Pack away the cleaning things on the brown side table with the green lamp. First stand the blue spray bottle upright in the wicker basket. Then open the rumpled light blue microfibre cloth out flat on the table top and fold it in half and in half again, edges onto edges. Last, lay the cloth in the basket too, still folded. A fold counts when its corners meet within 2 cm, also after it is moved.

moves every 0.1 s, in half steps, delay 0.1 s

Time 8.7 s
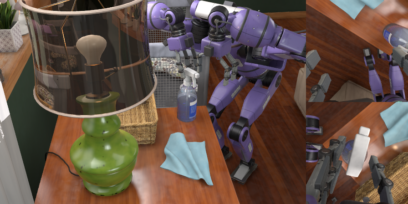C532 R530690619523594475426500432055e462652696 L552675578500600500425500566128e631638561

hold
hold
R498500501500500500460
R500500500500500500460
R500500500500500500460
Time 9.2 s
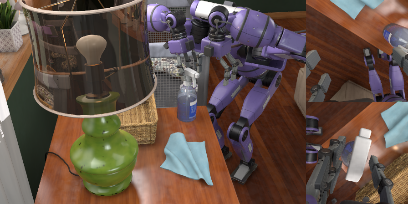C532 R530692619523594475426500432055e462653696 L552675578500600500425500566128e631638561

hold
R500500500500500500466
hold
hold
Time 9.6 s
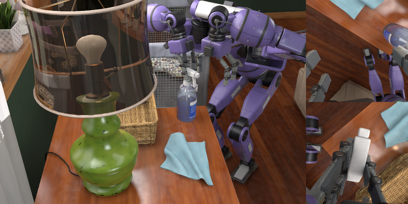C532 R530692619523594475426500432024e462653696 L552675578500600500425500566128e631638561

hold
hold
hold
hold
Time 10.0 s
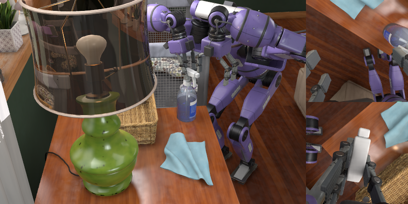C532 R530692619523594475426500432024e462653696 L552675578500600500425500566128e631638561

hold
R500482500500504500500e503486503
R500462500500508500500e505478503
R499434498498514501500e509468501
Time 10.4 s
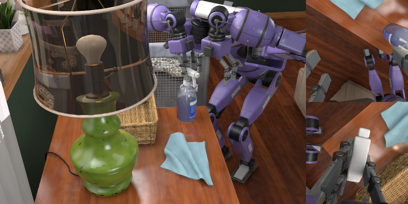C532 R530692619523594475426501433024e462652696 L552675578500600500425500566128e631638561

R500412500498518501500e514458498
R498396501498522501500
R497392499498524501500
R484398490498528501500
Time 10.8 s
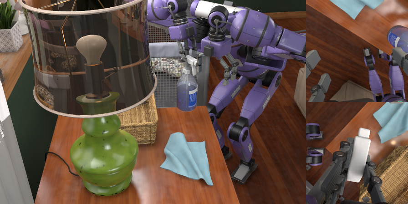C532 R530674618519594472417500444024e465643695 L552675578500600500425500566128e631638561

R466406479498532501500e518460492
R444430470497534499500e513472500
R426454461497536499500e508486498
R413478452498534501500e501498497
